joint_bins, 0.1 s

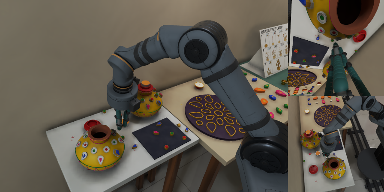R joints 44 -70 39 87 -25 55 -144, 596 49 843, 16 -7 -99, 32 95 -1, 15. Torso joints 666. Base. Camera 69 353 1426, 64 -49 -59, -56 -82 7

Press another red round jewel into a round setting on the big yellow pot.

134 115 119 141 123 119 131 0 128 128 128 128
